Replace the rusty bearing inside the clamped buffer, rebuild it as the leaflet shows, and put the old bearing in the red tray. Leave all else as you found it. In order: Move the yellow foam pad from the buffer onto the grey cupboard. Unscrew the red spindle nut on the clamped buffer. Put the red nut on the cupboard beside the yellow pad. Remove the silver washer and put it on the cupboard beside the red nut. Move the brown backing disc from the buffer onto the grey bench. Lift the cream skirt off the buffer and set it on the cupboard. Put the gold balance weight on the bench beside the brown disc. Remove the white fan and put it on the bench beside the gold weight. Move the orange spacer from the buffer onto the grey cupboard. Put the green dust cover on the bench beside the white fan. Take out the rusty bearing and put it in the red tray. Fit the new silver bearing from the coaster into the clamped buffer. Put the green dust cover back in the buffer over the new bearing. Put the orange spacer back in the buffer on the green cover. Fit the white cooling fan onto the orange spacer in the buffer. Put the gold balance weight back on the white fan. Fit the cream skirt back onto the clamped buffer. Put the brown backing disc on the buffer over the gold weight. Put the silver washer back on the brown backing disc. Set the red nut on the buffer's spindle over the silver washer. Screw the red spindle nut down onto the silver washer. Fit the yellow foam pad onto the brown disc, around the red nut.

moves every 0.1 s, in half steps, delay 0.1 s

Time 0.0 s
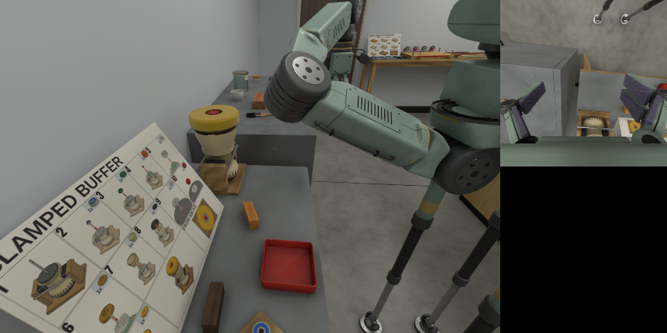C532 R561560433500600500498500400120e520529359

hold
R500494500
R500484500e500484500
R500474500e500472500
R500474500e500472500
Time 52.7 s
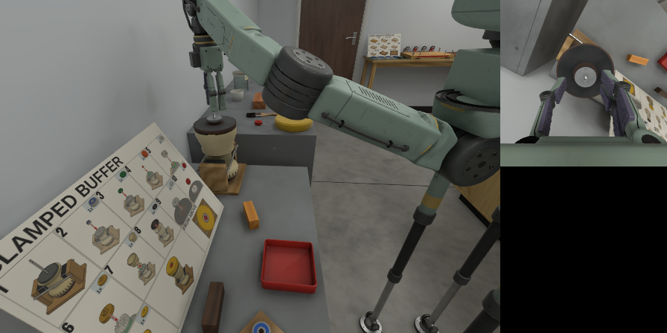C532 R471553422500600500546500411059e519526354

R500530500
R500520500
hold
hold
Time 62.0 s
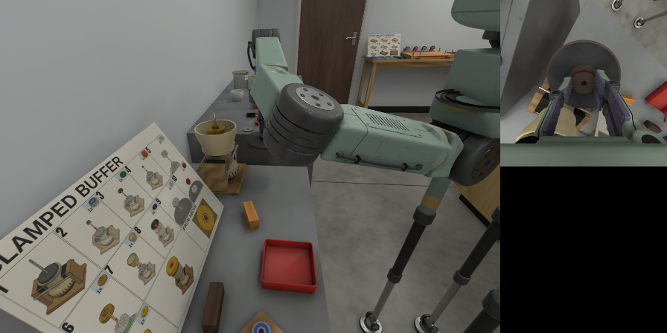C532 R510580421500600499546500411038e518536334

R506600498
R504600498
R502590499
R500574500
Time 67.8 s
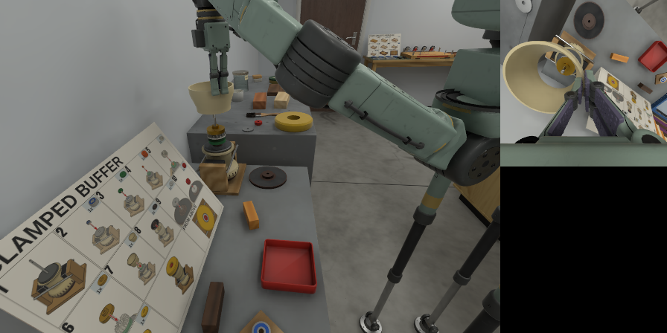C532 R478538412500600499546499411003e524517346

R498500600
R499508602
R498518600
R497528597
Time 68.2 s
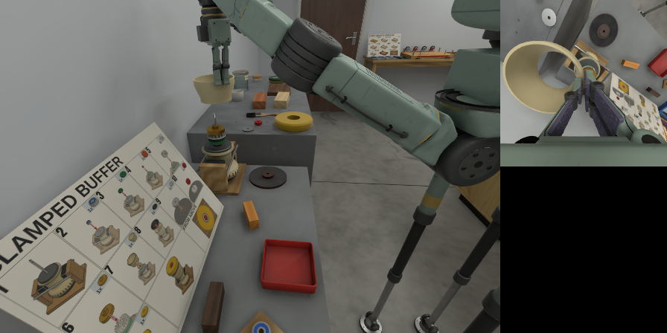C532 R478538432501600499546499411003e524517367

R497542592
R498554588
R497564575
R497576566
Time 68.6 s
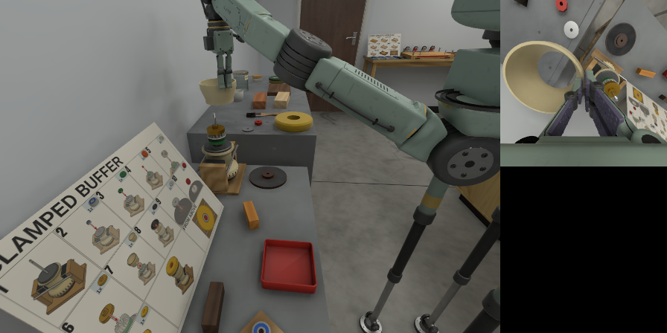C532 R477546452501600499546499411003e527521387

R498584557
R497586549
R498580536
R499572524
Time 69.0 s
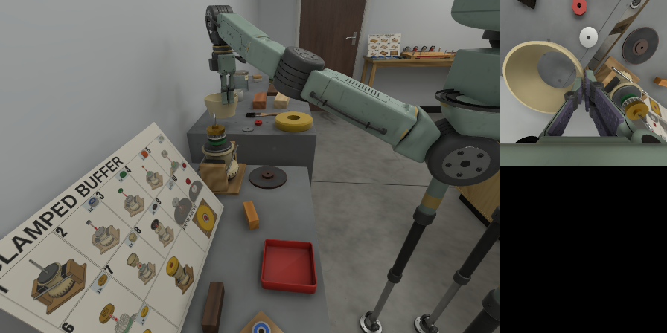C532 R477564465500600499546499411003e526530395

R498554512
R500534504502500499516
R502516499
hold
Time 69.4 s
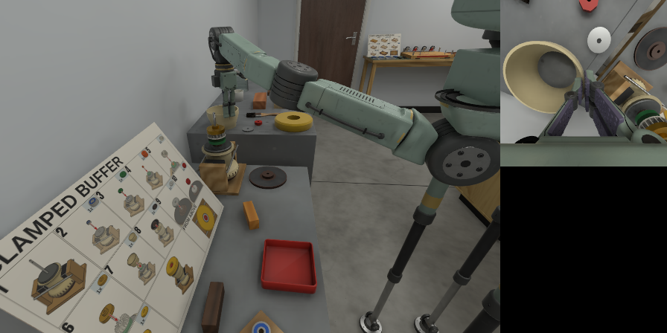C532 R477576468500600499546499411003e524536395

R500500500
hold
hold
hold
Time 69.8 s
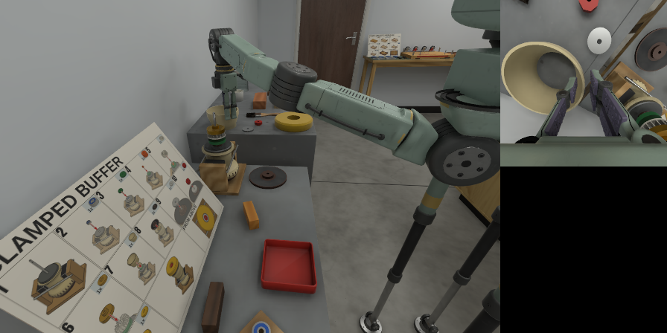C532 R477576468500600500546500411022e524536394

hold
R500482500
R499460498
R498438486
R496428469498500501540
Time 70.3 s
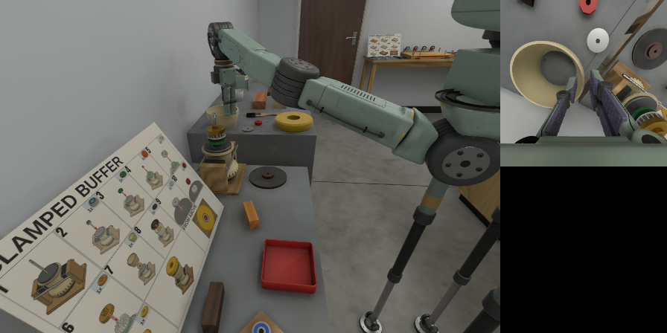C532 R477571468500600500546500411022e525534396

R491430443500500500540
R491440426500500500540
R488452414500500500540
R488458408500500500534
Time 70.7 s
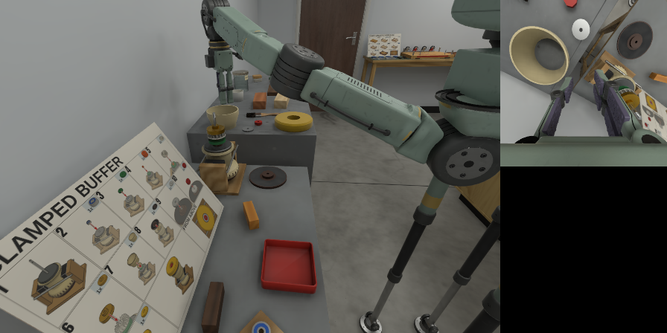C532 R475556455500600500546500411040e524527388

R489464405
R488470403
R490484409
R491498415
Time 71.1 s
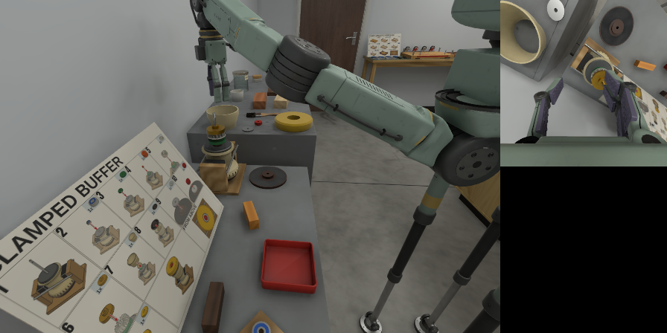C532 R472549434499600500546500411069e521522368

R491522437
R493542462
R497558482
R500562496
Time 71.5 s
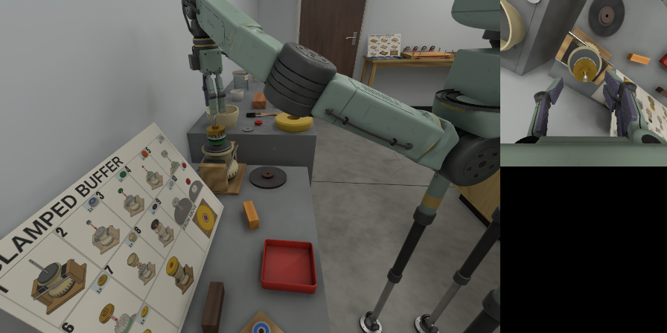C532 R471555422500600500546500411069e520524353

R500560500
R500554500
R500540500
R500524500
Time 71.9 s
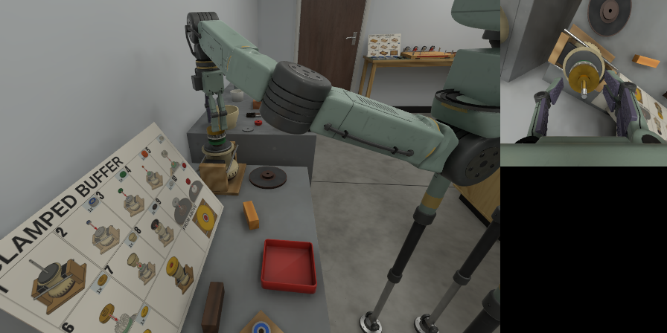C532 R471567422500600500546500411069e518530349

hold
R500502500
R500500500500500500460
R500500500500500500460
